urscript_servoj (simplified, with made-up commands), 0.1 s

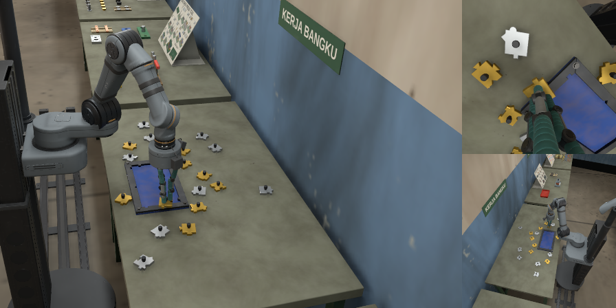R joints 4 48 20 125 -10 41 29, 400 -246 67, 1 -1 -100, -100 3 -1, 12. Torso joints 761. Base. Camera 218 -1612 1074, 24 82 -52, 97 -24 6
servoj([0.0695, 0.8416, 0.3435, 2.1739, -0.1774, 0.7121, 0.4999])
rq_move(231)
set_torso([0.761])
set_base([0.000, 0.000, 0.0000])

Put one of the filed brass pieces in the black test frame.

servoj([0.0407, 0.8907, 0.2426, 2.3603, -0.1671, 0.6306, 0.3774])
rq_move(255)
set_base([0.000, 0.000, 0.0002])
